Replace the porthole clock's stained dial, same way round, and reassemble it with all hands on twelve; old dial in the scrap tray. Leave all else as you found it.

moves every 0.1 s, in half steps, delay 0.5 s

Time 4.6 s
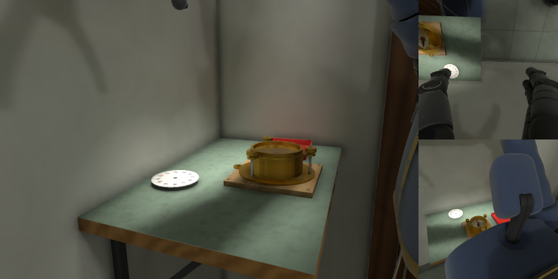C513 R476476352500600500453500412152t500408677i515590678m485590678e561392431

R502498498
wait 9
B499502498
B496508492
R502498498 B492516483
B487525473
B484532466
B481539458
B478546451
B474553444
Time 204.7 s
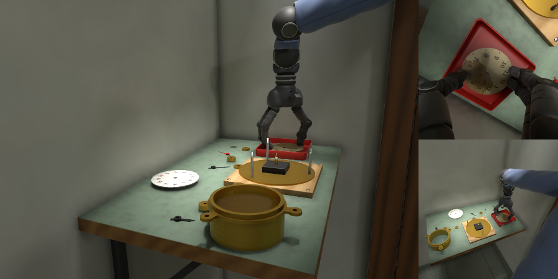C513 R556562489500600500401500485084t500446676i515552678m485552678e645442430

Rt500497500i500503500m500503500
R498496498t500495500i500504500m500505500
R498488498t500494500i500506500m500506500
R498476498m500506500
R501466496t500498500i500502500m500502500e497484492
R499460496e495482491
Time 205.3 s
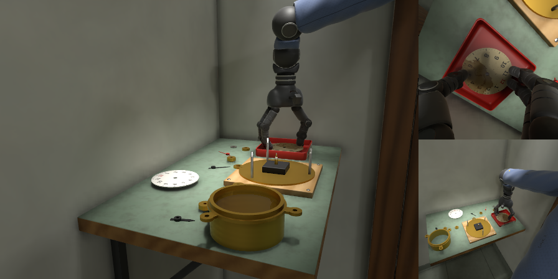C513 R556562489500600500401500485085t500446676i515553678m485553678e645442430

R498462498e495486493
R498474500500502500500e494494497
hold
R499498496500500500500
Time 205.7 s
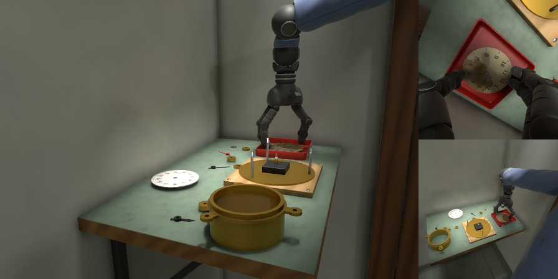C513 R556558489500600500401500485096t500440677i515558678m485559679e645440428

hold
R497492496
R487474490
R472456478500496500500
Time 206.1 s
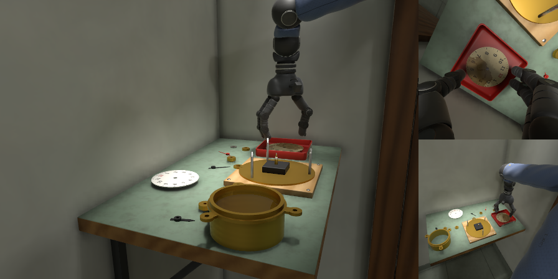C513 R556553489500600500401500485096t500440677i515558678m485559679e645437427

R447448459500486500500
R425448442500476500500e446468481
R408456430500470498500e432468477
R402466427500464498500e428474479
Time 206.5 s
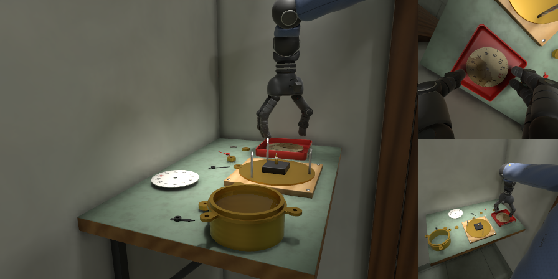C513 R556553489500600500401500485096t500440677i515558678m485559679e644436427

R401482425500460500500e428484483
R399490425500458502500e425488485
R401502425500456500500e423496486
R399510425500454500500e419500486
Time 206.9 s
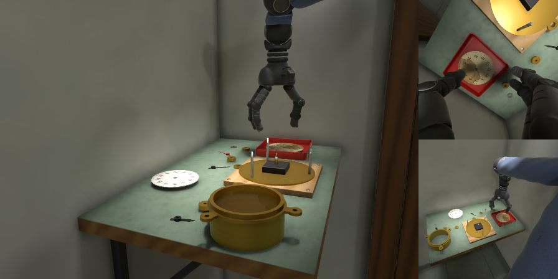C513 R543543480500600500404500473096t500440677i515558678m485559679e635429422

R399522425498454500500e417506485
R400530427498456502500e417512485
R404536427500458502500
R404538427500458502500
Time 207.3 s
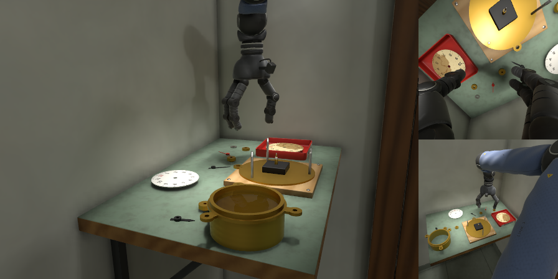C513 R523540465500600500415501447096t500440677i515558678m485559679e619425418

R406536430500462502500
R410534432500466502500e416518477
R425530442500474500500e428518479
R440524452500482500500e441520485
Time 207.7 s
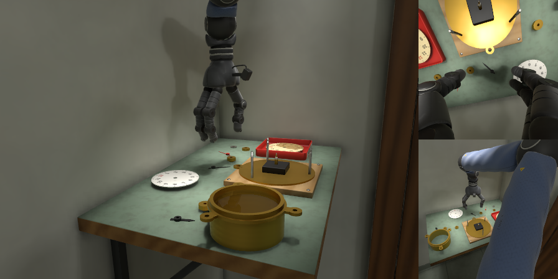C513 R501545450501600500437500422096t500440677i515558678m485559679e601426414

R462520469500490502500e464520495
R480512485
R493506493
hold
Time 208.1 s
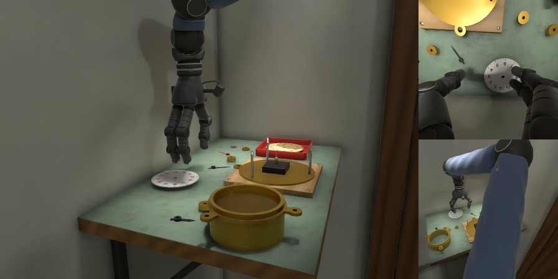C513 R482553436501600500460500408096t500440677i515558678m485559679e584429409

hold
hold
hold
hold
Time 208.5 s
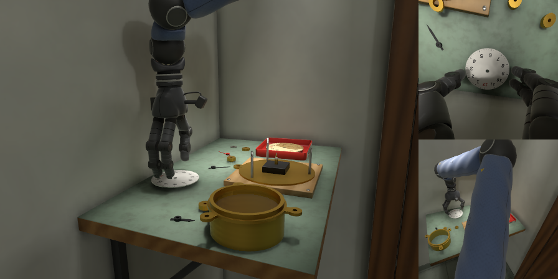C513 R475557430500600500466500406096t500440677i515558678m485559679e579431408

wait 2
R500508502498500500500
R499520504498500502500
R499524504498500502500
R500520500
R498512498
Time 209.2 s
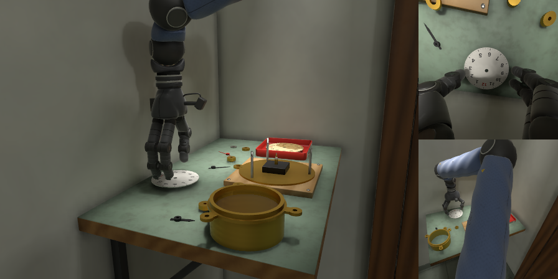C513 R475558430500600500466500406096t500440677i515558678m485559679e580431409

R499508496
hold
hold
Rt500505500i500496500m500497500
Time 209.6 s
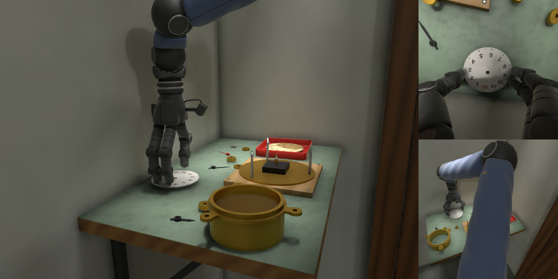C513 R475562431499600498466498406096t500440677i515558678m485559679e580435411

Rt500513499i500488500m500489500
Ri500488499
Rt500507500i500501500m500489498
Rt500502501i500498500m500499500
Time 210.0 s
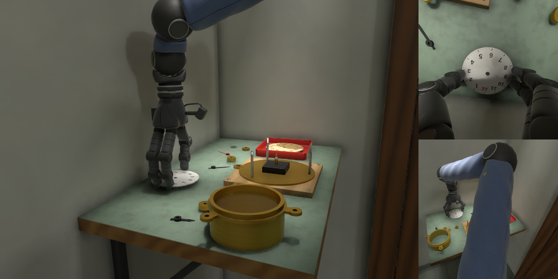C513 R475563431499600498466498406097t500440676i515558678m485559679e579436411

Rt500508500i500494500m500495500
Rt500514499i500490499m500490499
Rt500515498i500488499m500489499
Rt500516498m500488499
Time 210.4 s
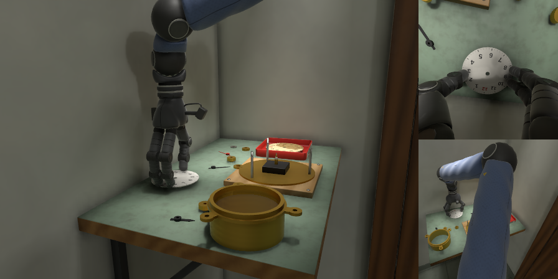C513 R475563431499600498466498406084t500447677i515553678m485553678e579436411

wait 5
R500498498
R500494498
R500490498
R498484498502500498500
R498480498504500499500
R499484496
hold
hold
hold
